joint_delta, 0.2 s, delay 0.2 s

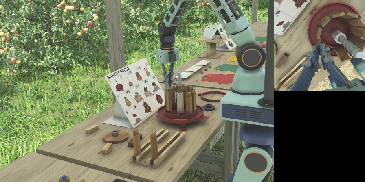R joints -20 24 -37 118 21 44 -1, 436 -86 1007, 0 0 -100, -50 -86 0, 7. Torso joints 425. Base. Camera -276 1368 1509, 50 -81 -31, -86 -51 -6

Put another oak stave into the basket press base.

R503506504500504497498493 B500500500
